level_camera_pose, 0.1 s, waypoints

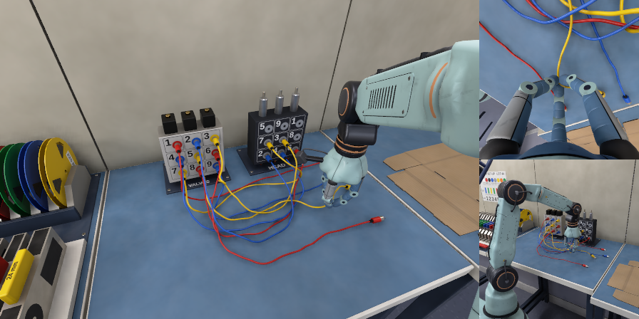R 222 429 389, 0 100 -1, 70 0 72, 1, tips 0 -9 148, 8 4 149, -7 4 148. Base. Head -18 38. Camera 488, 0 62 79, 100 0 0
R556607347500600499570500572001t500500500i500500500m500500500 B500500500 E500500

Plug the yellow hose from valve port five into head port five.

R553611346500600499564501577006t500515491i479489487m518490488 B501500500 E502502
